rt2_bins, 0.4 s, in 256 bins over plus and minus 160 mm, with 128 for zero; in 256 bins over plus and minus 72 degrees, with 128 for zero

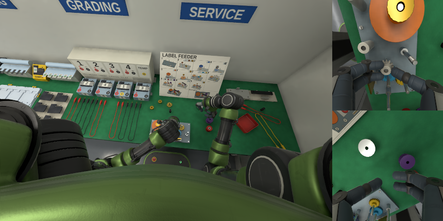R 425 -201 84, 0 0 -100, -52 -86 0, 19, tips 0 -19 130, 12 17 131, -12 17 130. L 299 -8 52, 0 0 -100, 98 -21 0, 12, tips 0 15 130, 12 -15 131, -12 -13 130. Base. Camera 92 6 785, 42 4 -91, 10 -100 0

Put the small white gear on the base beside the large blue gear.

0 128 128 128 128 128 128 218 128 128 128 128 128 128 128 128 128 128 128 120 128 128 128 255 128 128 128 128 128 128 128 128 128 128 128 128
